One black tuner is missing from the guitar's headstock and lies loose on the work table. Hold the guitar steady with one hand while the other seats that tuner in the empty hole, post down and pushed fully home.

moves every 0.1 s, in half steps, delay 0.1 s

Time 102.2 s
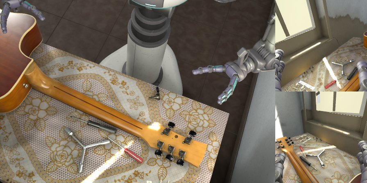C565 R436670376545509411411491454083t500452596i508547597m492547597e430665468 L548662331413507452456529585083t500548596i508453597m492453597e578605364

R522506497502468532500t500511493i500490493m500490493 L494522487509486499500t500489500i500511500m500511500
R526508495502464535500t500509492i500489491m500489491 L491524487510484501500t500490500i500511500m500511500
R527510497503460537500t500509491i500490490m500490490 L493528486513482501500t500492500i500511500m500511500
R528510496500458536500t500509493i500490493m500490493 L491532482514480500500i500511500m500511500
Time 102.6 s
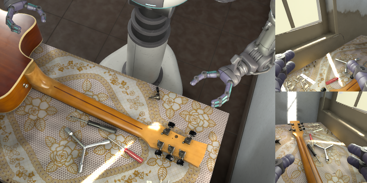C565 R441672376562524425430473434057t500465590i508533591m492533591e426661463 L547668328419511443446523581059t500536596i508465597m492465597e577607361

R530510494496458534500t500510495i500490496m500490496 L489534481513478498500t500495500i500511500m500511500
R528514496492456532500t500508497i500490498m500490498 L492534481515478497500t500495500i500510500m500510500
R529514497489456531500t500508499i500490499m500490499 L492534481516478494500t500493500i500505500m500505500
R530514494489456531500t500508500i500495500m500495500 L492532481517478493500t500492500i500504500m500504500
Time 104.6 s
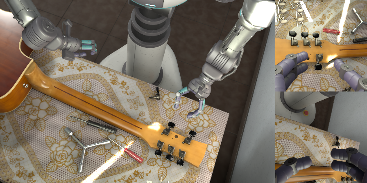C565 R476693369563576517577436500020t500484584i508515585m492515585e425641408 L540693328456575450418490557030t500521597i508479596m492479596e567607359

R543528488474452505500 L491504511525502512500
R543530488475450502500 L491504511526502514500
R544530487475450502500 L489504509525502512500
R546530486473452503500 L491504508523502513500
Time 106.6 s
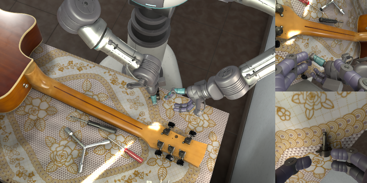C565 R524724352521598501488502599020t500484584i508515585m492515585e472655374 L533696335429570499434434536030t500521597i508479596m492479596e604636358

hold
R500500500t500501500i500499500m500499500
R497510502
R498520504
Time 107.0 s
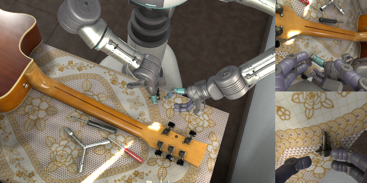C565 R524724352521598501488502599019t500485584i508515585m492515585e472655374 L533696335429570499434434536030t500521597i508479596m492479596e604636358

R499526506i500499500m500499500
R500528507500498500500
R501526504
R501522502
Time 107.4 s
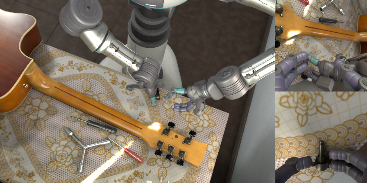C565 R524729353521598501487501599018t500485584i508514585m492514585e473658374 L533696335429570499434434536030t500521597i508479596m492479596e604636358

R503518501
R503514501
hold
hold
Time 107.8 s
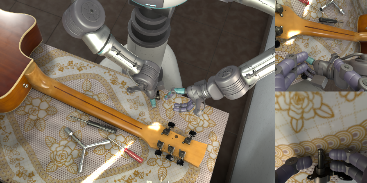C565 R524733353521598501487501599017t500485584i508513584m492514585e474661375 L533696335429570499434434536030t500521597i508479596m492479596e604636358

hold
Rt500503500i500498501m500497500
Rt500505500i500496501m500495500
Rm500495500
Rt500504500i500496501m500495500
Rt500503500i500496501m500495500
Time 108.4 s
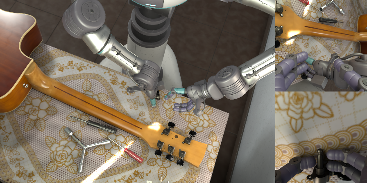C565 R524733353521598501487501599010t500489584i508511584m492510585e474661375 L533696335429570499434434536030t500521597i508479596m492479596e604636358

Rt500503500i500496501m500495500
Rt500503499i500496501m500495500
Rt500499499i500496501m500500499
Ri500496501
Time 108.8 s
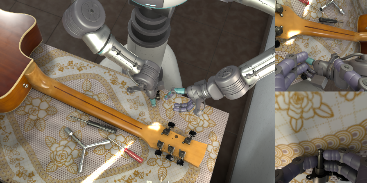C565 R524733353521598501487501599004t500491585i508507584m492506586e474661375 L533696335429570499434434536030t500521597i508479596m492479596e604636358

Rt500502498i500500501m500498498
Rt500505497i500501500m500496498
Rt500505498i500501500
hold
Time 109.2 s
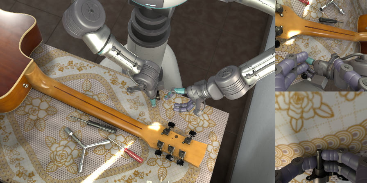C565 R524733353521598501487501599003t500491583i508506583m492506584e474661375 L533696335429570499434434536030t500521597i508479596m492479596e604636358

Rt500503499
Ri500499501
hold
hold
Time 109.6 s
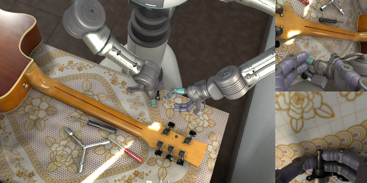C565 R524733353521598501487501599003t500492584i508506583m492506584e474661375 L533696335429570499434434536030t500521597i508479596m492479596e604636358

R500478500e490490499 L498502501
R499456498499502498500
R498444489494508492500 L498502501
R497440481490514485500 L497502499
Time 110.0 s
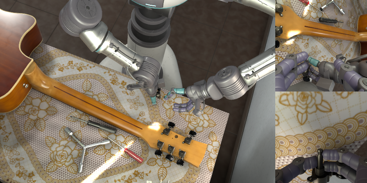C565 R524727353522598500488503599003t500492584i508507584m492506585e473658374 L533696335429570499434434536030t500521597i508479596m492479596e604636358

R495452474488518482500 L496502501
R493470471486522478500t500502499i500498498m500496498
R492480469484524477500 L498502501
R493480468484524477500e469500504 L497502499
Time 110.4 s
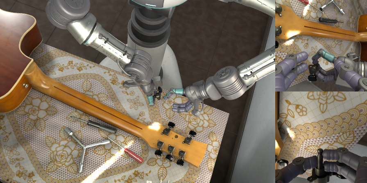C565 R523718346535593486504513599003t500492584i508507584m492506585e466651375 L532697335429570499434434537030t500521597i508479596m492479596e603636357

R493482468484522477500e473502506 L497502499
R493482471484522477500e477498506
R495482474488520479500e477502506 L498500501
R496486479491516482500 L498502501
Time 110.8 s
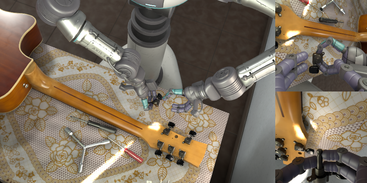C565 R521714340546583469524522594003t500492584i508506583m492505585e460651376 L532697335429570499434434536030t500521597i508479596m492479596e603636357

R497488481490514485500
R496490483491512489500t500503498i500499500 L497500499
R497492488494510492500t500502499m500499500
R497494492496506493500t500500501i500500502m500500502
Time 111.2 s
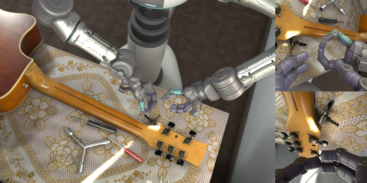C565 R521711335551575458536525590000t500494582i508505583m492502583e456653378 L531698335429570499434434537030t500521597i508479596m492479596e602636357

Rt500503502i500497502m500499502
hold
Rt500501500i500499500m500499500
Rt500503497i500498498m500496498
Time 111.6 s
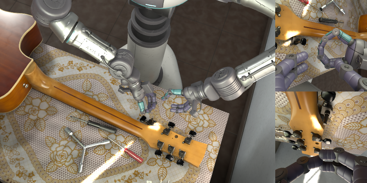C565 R520711335552574456538526589000t500496584i508503585m492502585e455655378 L531698335429570499434434536030t500521597i508479596m492479596e602636356

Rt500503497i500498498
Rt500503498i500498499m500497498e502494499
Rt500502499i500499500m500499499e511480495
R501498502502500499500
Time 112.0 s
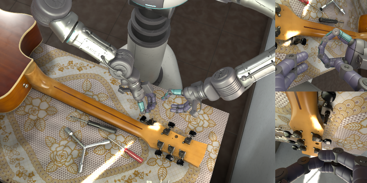C565 R520711335552574456538526589000t500497583i508502584m492501584e455654378 L531698335429570499434434536030t500521597i508479596m492479596e602637357

R499498503508504490500t500498500i500502500m500502500e499486498
R497500509517510479500t500492501i500508501m500508501
R496498515527514468500t500488501i500512501m500513501
R498498518534516458500t500489501m500512501
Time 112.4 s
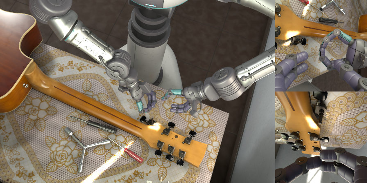C565 R520711336556572459543517589000t500495583i508504584m492503585e456652378 L531698335429570499434434536030t500521597i508479596m492479596e602636356

R497496517537520451500i500507500m500509500e524452493
R494496513539526450500e529458493
R494496513542528451500e506494498
R499498513542528451500e485524503
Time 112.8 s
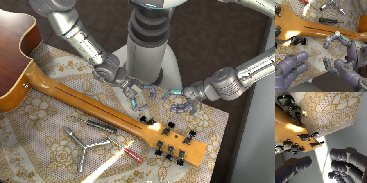C565 R520710339575557467556470577019t500484584i508515585m492515585e458645378 L531698335429570499434434536030t500521597i508479596m492479596e602636356

R501500512541528449500e476536507
R499500510539530450500e471542510
R499500510540532452500e468548514
R501500509540532452500e474548515
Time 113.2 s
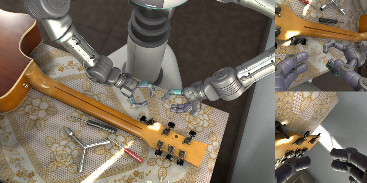C565 R520710342585538464553434553020t500484584i508515585m492516585e454652379 L531698335429570499434434536030t500521597i508479596m492479596e602637357

R502500506538534453500
R502502506538534453500
R502504506537534451500
R503502505536536452500
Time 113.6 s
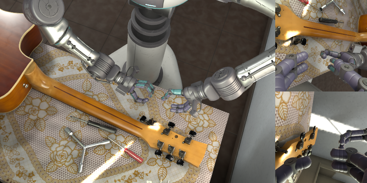C565 R520710343584517448527405513020t500484584i508515585m492516585e449662382 L531698335429570499434434536030t500521597i508479596m492479596e602636356

R503502505536538452500
R502504503536538452500
R505504504534538453500
R505504504533538452500
